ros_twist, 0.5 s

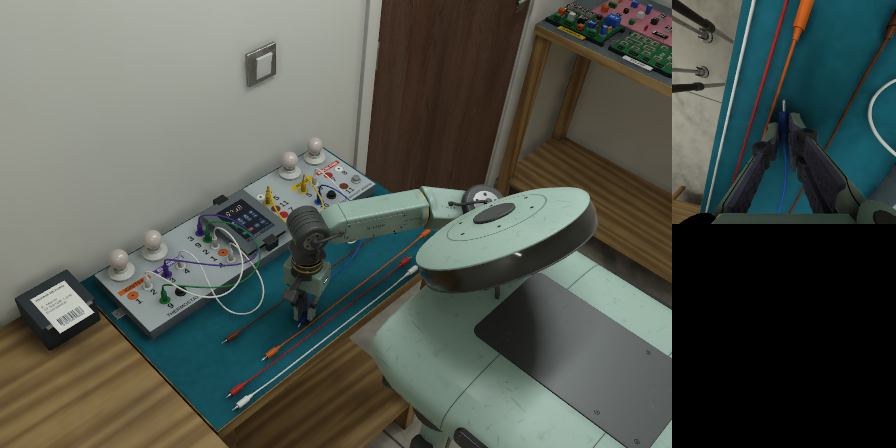R 535 -10 881, 0 0 -100, 94 33 0, 12. Base. Camera -166 676 2112, 48 -52 -70, -70 -71 5

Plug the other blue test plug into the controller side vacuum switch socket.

twist: {linear: {x: 0.009, y: -0.005, z: 0.098}, angular: {x: -0.02, y: -0.01, z: -0.17}}
gripper: {position: 0.010}
cmd_vel: {linear: {x: 0.000, y: 0.000}, angular: {z: 0.000}}
